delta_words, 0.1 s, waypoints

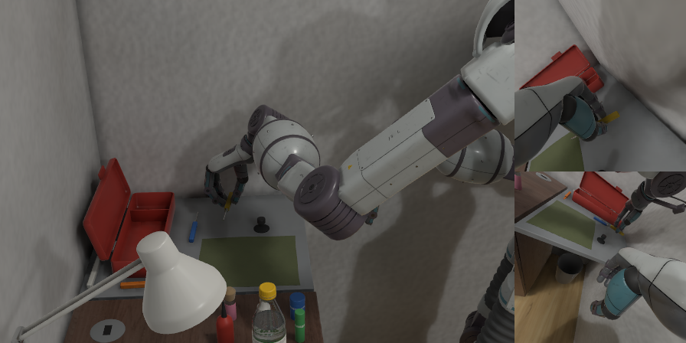R 217 1009 1628, 0 100 0, -97 0 26, 46, tips 21 25 153, 30 92 154, 6 91 154. L -114 983 1703, -1 100 0, 99 1 -10, 8, tips 21 -42 153, 30 -70 155, 6 -71 154. Base. Camera 1043, -2 47 88, 100 4 0

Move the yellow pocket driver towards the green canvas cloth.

R right 1 near 1 tipaway 0 close 1t500500500i500500500m500500500 L right 21 up 8 near 93 tipaway 0 close 8t501488496i500509497m500503499 B500500500
